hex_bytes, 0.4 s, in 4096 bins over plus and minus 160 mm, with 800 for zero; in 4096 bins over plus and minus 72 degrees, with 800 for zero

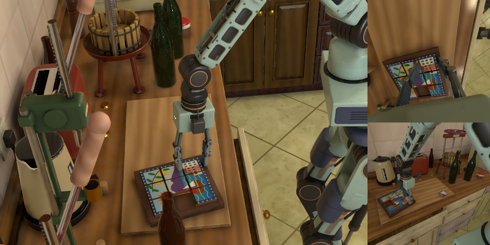R -52 1039 1143, -8 100 -2, 96 9 27, 60. Base. Camera 1100, -4 62 78, 100 7 0

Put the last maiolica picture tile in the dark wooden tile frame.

9C18A36B77EC8037FF81F800800800
